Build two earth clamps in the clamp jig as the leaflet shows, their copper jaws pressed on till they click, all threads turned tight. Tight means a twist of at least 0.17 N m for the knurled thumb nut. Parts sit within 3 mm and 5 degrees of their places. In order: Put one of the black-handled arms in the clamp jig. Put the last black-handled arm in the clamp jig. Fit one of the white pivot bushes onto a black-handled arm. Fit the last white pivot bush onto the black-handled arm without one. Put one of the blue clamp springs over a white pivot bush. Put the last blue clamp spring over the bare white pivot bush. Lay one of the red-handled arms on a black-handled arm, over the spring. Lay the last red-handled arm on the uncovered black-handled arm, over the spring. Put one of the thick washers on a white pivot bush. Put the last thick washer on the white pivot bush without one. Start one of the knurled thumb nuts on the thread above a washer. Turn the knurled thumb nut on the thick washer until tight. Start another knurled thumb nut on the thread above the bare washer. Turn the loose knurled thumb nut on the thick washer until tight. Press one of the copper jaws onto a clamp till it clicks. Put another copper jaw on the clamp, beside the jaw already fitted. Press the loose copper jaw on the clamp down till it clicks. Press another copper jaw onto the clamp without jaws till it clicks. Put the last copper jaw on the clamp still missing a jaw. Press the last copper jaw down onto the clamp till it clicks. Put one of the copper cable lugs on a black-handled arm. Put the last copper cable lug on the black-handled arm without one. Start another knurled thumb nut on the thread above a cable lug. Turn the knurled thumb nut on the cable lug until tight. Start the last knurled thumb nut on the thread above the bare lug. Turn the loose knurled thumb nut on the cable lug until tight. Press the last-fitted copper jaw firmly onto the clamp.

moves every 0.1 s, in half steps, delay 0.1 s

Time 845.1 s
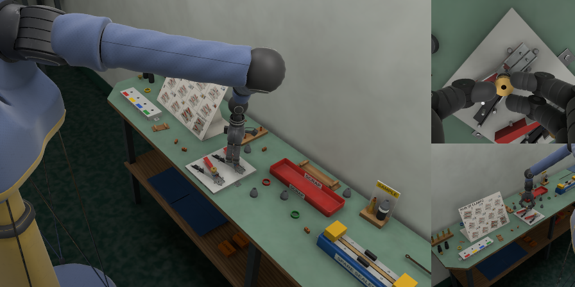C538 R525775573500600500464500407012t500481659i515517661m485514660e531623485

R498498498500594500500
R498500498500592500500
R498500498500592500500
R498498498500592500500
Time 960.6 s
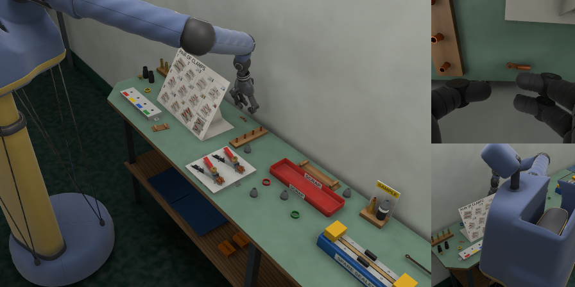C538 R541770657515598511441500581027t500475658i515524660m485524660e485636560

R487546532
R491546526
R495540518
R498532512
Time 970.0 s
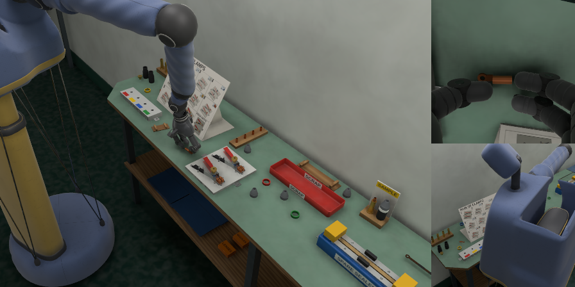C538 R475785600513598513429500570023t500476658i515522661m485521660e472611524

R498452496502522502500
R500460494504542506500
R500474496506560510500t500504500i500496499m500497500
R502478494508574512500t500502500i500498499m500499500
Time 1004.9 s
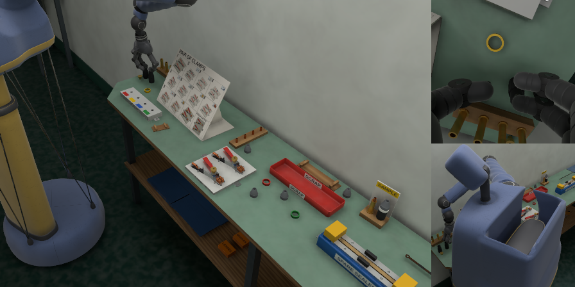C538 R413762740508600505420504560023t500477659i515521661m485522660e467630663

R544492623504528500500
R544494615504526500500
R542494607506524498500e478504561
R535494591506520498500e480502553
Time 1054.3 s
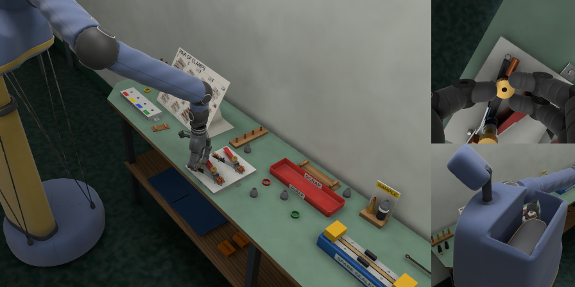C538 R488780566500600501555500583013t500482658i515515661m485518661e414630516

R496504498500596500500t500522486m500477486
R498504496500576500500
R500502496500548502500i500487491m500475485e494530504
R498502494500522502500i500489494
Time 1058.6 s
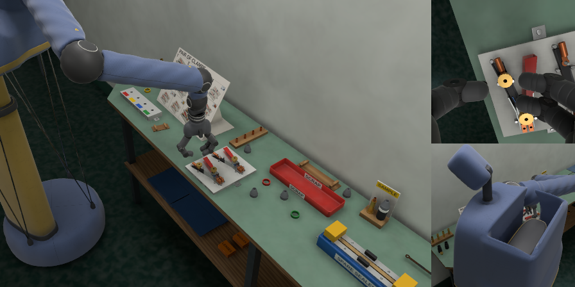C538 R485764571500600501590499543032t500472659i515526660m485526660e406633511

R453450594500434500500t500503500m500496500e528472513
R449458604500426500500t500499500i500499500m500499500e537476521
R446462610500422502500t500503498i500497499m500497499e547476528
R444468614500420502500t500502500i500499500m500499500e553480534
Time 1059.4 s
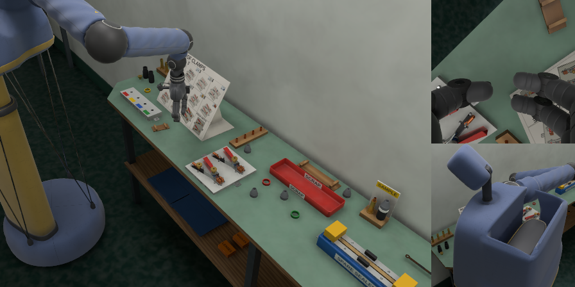C538 R462751618500600500493500600022t500477658i515521660m485521660e427622525

R440498616500418500500i500501500e583482579
R440496616500418502500e585484591
R442496614500418502500
R444498612502420502500
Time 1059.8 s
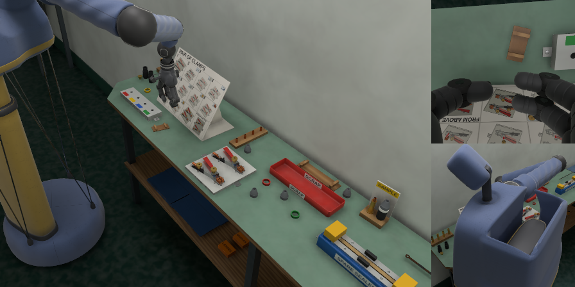C538 R449751644500600500435500576023t500477659i515522660m485522660e447618547

R442498610502422502500
R444496606502424500500
R445496604502424500500
R445496604500426500500e557482638
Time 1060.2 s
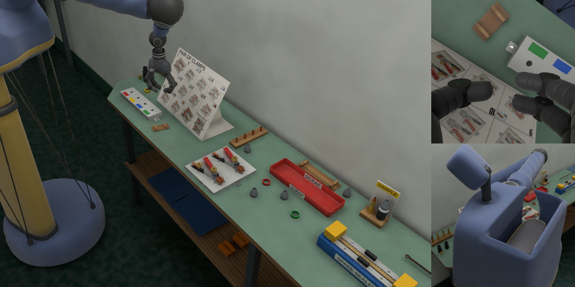C538 R437751668500600500403500525023t500477659i515522660m485522660e463613577

R445496604500426500500e549480644
R445496604502426502500e535482637
R445496602500426502500
R445496604500426500500
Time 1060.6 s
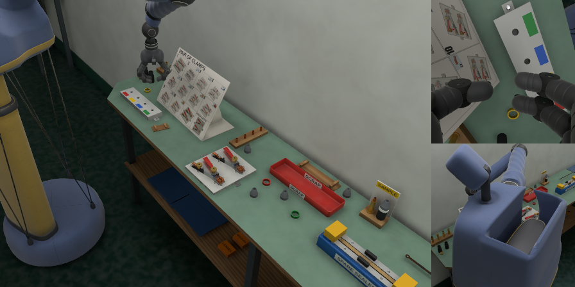C538 R425751692499600500405499468023t500477659i515522660m485522660e472609612

R444498606502424500500e509496640
R442496608502422500500
R442498610500420500500
R442504612500420500500e484516631
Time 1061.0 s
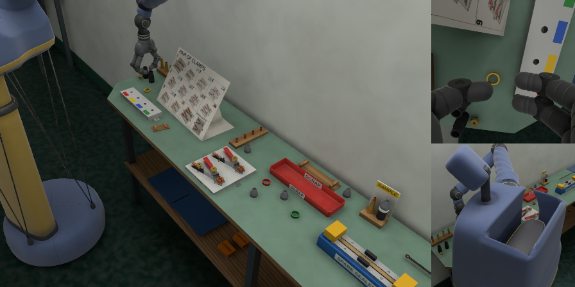C538 R414751713500600500434500425023t500477659i515522660m485522660e472608638

R442512610502420500500e480526619
R444516606502422502500
R447520600500426500500
R451524592502432500500
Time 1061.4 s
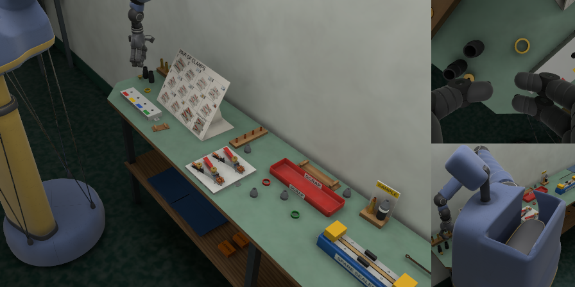C538 R401755740500600499496499400023t500477659i515522660m485522660e465612675

R458524575502444500500
R470518557502458500500
R479512537502472500500e481502541
R487508520502484500500e489504522
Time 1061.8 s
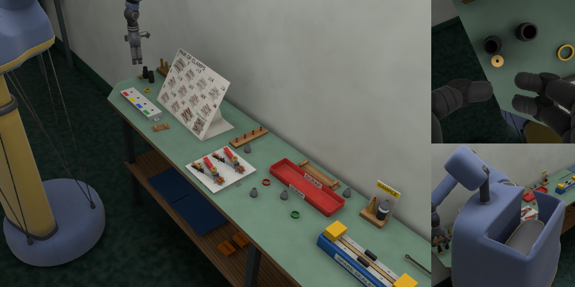C538 R394760753500600499529499404023t500477659i515522660m485522660e459614689

Re496502506
R496498500
R496498498500500500500
hold
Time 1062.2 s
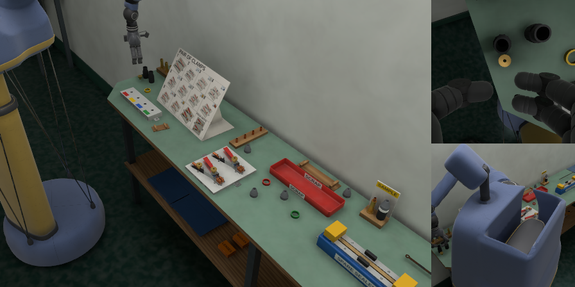C538 R393761754500600499533499406023t500477659i515522660m485522660e457614693

R498498500
R500508500
R502522500
R506540500
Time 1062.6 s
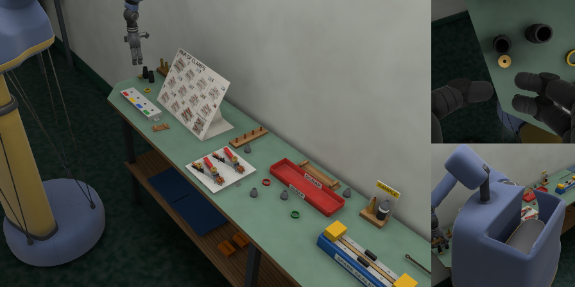C538 R394764754500600499533499406023t500477659i515522660m485522660e457616693

R508554502502500500500
R508562502
R508560500
R504550500
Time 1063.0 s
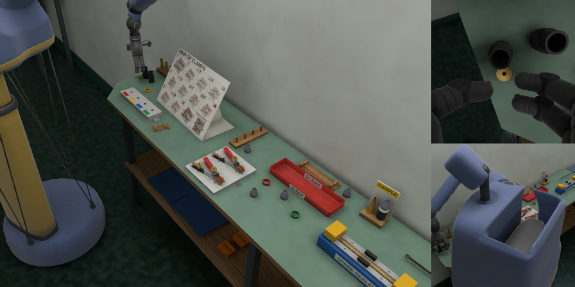C538 R396776755500600499533500406023t500477659i515522660m485522660e456623693

R500536500
R498524500
R496514500
R496508498
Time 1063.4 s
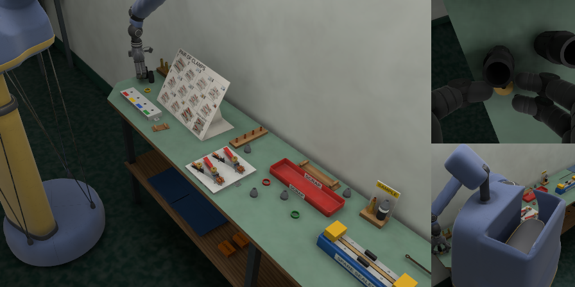C538 R396784755500600500533500406023t500477659i515522660m485522660e455630694

R498504498
hold
hold
hold
hold
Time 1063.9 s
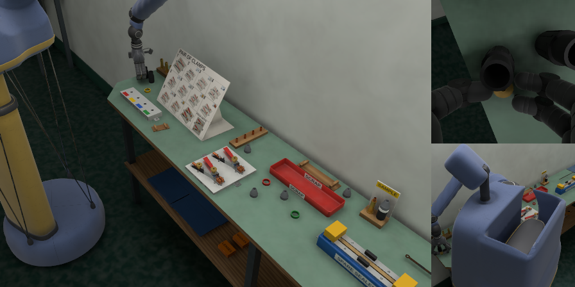C538 R396785755500600500533500406023t500477659i515522660m485522660e455630694

hold
R496496498
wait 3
R498498500
R498500502t500504500i500496500m500496500
Rt500505500i500495500m500495500e498498506
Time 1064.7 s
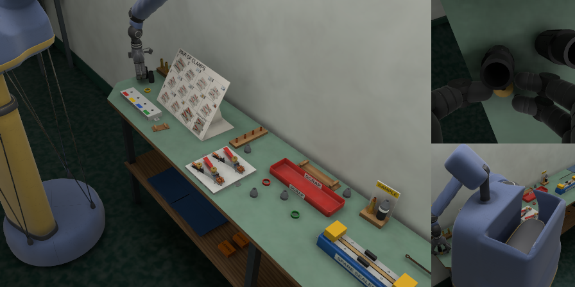C538 R396785755500600500533500406022t500477659i515522660m485521660e455630694

Rt500505500i500495500
Rt500504500i500495500m500495500
Rt500498500i500499500m500495500
Rt500499499m500500499
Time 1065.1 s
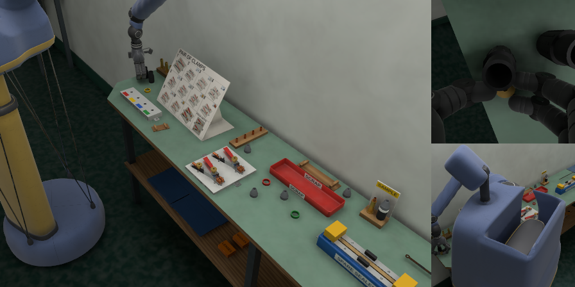C538 R396785755500600500533500406014t500481659i515518661m485517661e455630695

Rt500501498i500498498m500499499
Rt500504498i500497498
Rt500502499i500498499
Rm500499499
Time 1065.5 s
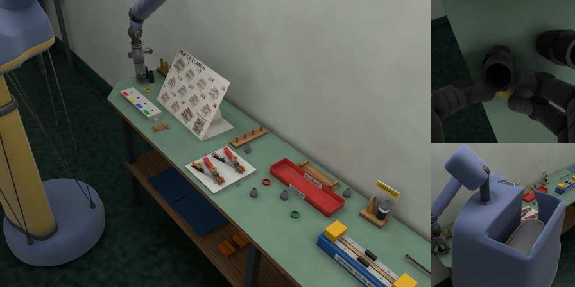C538 R396785755500600500533500406014t500481658i515517660m485516660e455630695

Rt500502499i500497499m500498499
Rt500503499
hold
R498496500m500497499
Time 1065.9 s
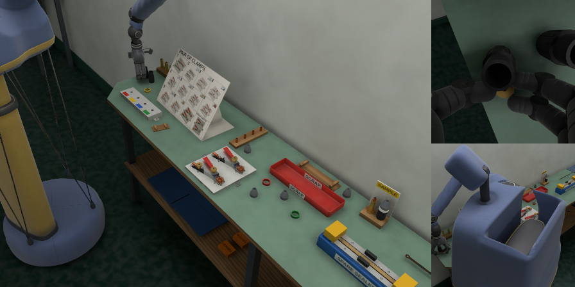C538 R396785755500600500533500406014t500481658i515517660m485516660e455630695

R498486500t500503499i500496498
R498476498
R498466498
R496458496
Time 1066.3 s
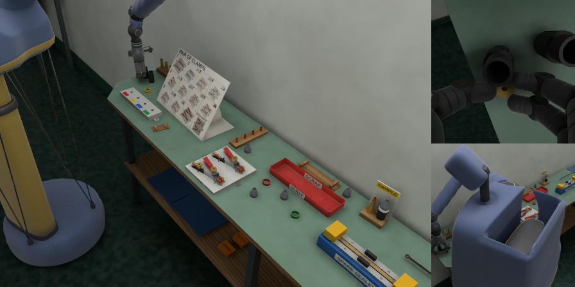C538 R396781755500600500533500406014t500481658i515517660m485516660e456627694

R492456486500502498500t500504499
R489460474
R485468456500502500500m500496498
R480476437500504500500e519488463
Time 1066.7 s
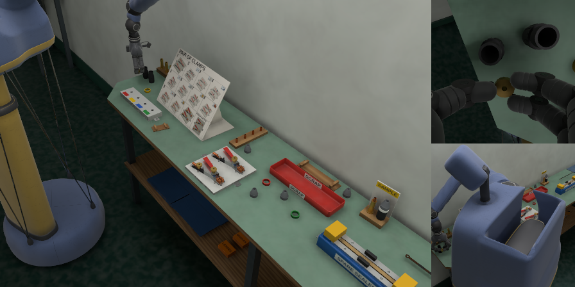C538 R395773751500600501532500405014t500481659i515517660m485516660e457623691

R477480415500504500500e526504441
R485480396498504500500t500504498i500495498e535526409
R508484384498506500500
R536488383500506500500
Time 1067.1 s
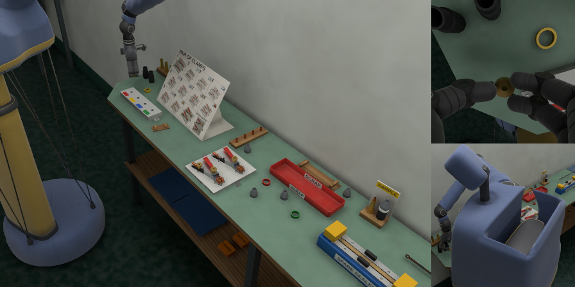C538 R393769727501600500528500404013t500481659i515517661m485516660e465625671

R554494386500506500500
R564496390498506500500e531486351
R568496392498506500500e523482345
R568496394498506500500e513482343
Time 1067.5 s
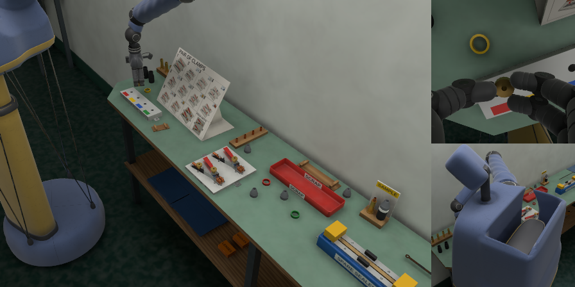C538 R405768706500600501524501403013t500481659i515517661m485516660e471623647

R567496396500506500500e501484340
R565496398500506500500e491484344
R565498398500506498500
R565498396498506498500
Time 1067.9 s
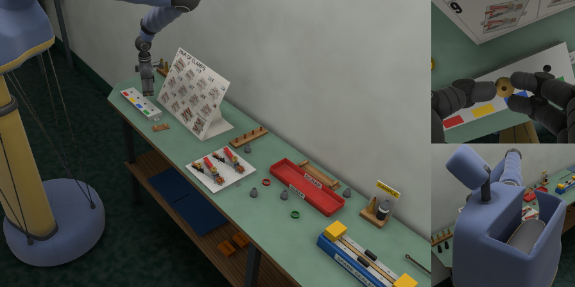C538 R423768680500600501519501402013t500481659i515517661m485516660e470619604

R567496396498506500500
R569496396500506500500
R568496392500506498500
R568496392500506498500
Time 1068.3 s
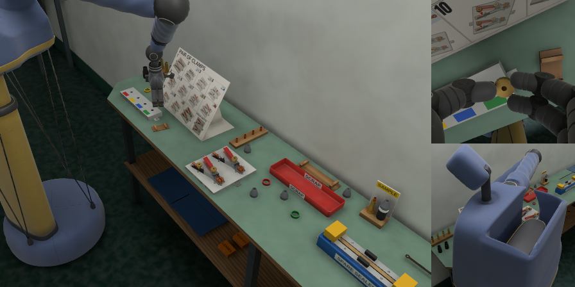C538 R438768656500600501515501401013t500481659i515517661m485516660e460617570

R568496394500506498500
R566496394500506500500e430498388
R568496394500508500500e431502400
R568496394498508498500e435502412
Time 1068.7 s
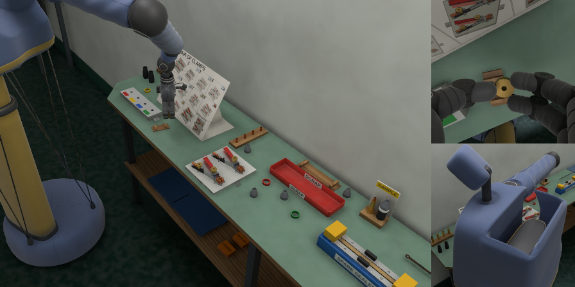C538 R454768632500600501510501400013t500481659i515517661m485516660e445616545

R568496394498506498500e441496426
R568496394500506498500e444496436
R568496392500506498500e448498446
R568494394500506498500e459496459
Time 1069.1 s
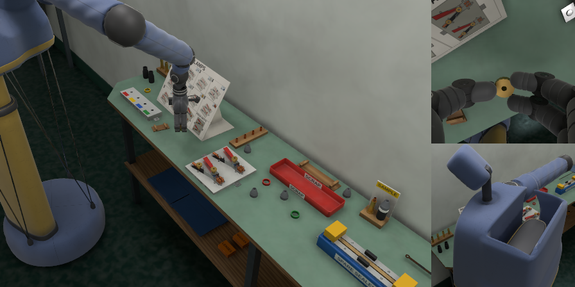C538 R470767608500600501505501400013t500481659i515517661m485516660e431615529

R569494398500506498500e469496471
R571496402498506498500e479496481
R581496421498506500500e502500502
R596496445500506500500e525504523
